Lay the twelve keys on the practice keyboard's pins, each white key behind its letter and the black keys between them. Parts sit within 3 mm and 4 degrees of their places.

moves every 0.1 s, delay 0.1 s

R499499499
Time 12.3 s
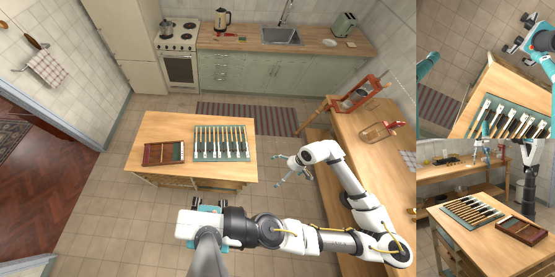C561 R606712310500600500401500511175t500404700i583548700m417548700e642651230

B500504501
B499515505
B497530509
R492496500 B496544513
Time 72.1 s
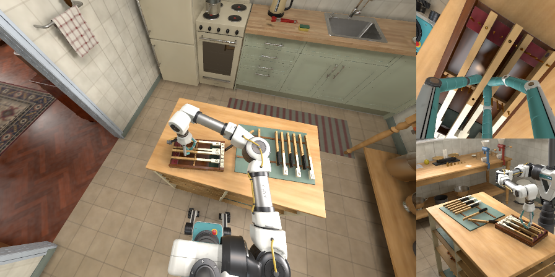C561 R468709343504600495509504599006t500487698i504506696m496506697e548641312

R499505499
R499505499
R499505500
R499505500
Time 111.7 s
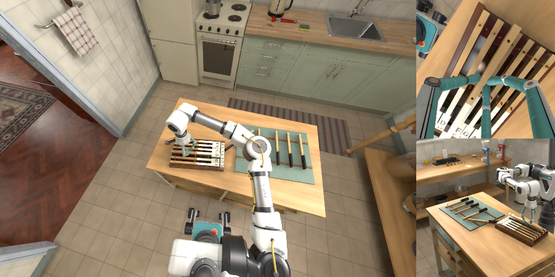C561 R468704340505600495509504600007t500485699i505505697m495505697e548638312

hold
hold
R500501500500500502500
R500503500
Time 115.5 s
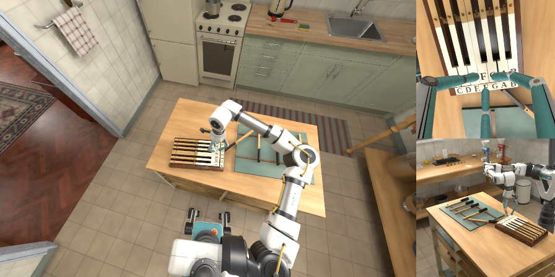C561 R513699342499600498574502567027t500480699i517509699m483510700e588636302

R572499501500539499500
R572499501501539499500
R572499502501539499500
R572499502501539499500e540502463
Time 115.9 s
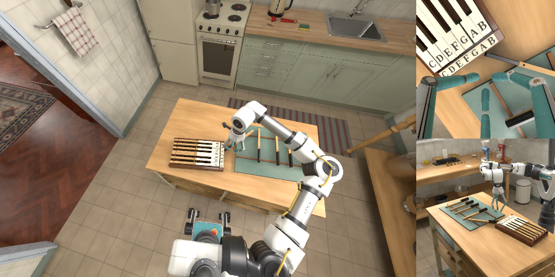C561 R537699343499600499596501529027t500480699i517509699m483510700e605637290

R572499502500535499500
R572498502500529498500
R571500502500520498500
R567502502500513499500
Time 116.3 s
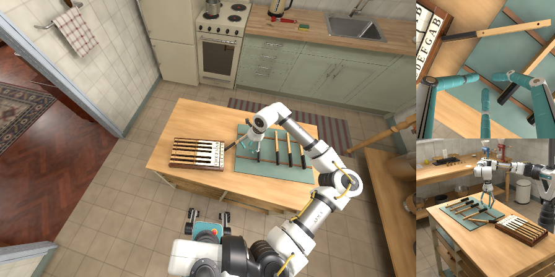C561 R564699344499600500599500488027t500480699i517509699m483510700e620638276

R555506501
R540508500
R523508500
R510506500
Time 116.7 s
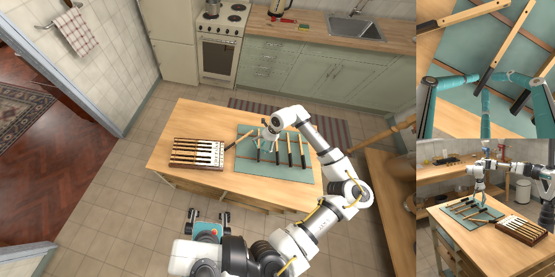C561 R578701345499600500598501483027t500480699i517509699m483510700e624640270

hold
hold
hold
hold
R498505499
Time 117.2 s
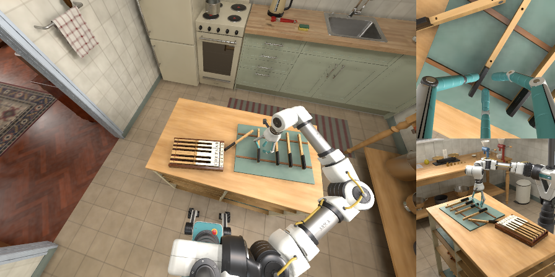C561 R580702345500600500598500483027t500480699i517509699m483510700e625641269

R498512499
R499520498e502506498
R499524498
R499523498
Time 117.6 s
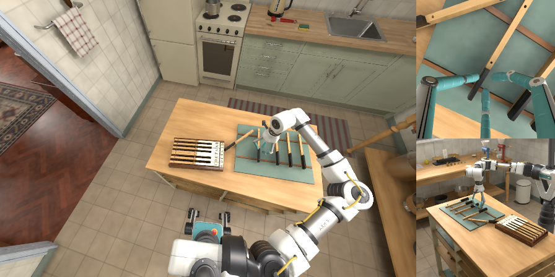C561 R580707345500600500598500483027t500480699i517509699m483510700e625642269

R499519498t500502500i498499500m503499500
R499511499t500508500i493496500m505498500
Rt500510500i492496500m505497500
Rt500504500i496498500m504497500
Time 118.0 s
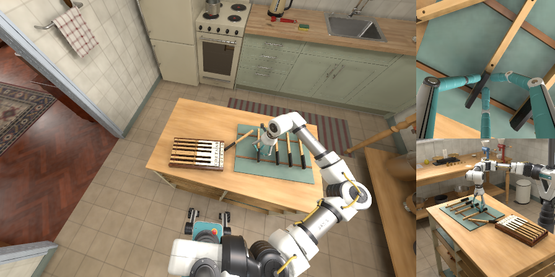C561 R580713345500600500599500483015t500486700i511507699m487508700e626644268

Ri500499500m501499500
Rt500509496i489492495m512492495
Rt500520492i477485489m523486489
Rt500527488i471481484m529482484
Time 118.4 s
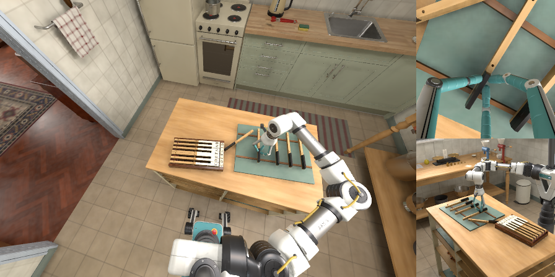C561 R580713345500600500599500483008t500487699i506506698m493506698e626644268

R499496499501500499500i478482487m521483488
R498485499505500498500t500526489i478480487m521482488
R497472498509500496500t500524490i479480487m524482486
R496463497510500496500i480479487
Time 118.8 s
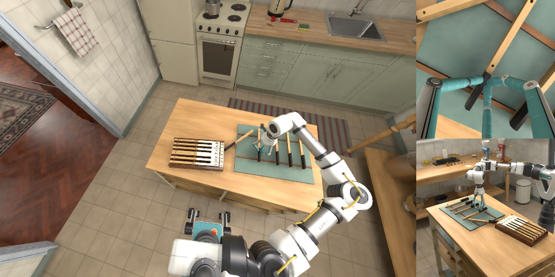C561 R580711345501600502599499483004t500489698i504506697m496506697e626644268

R494460496508500497500i475482485
R488465496504497498500
R480470495501492499500
R468477494500483499500
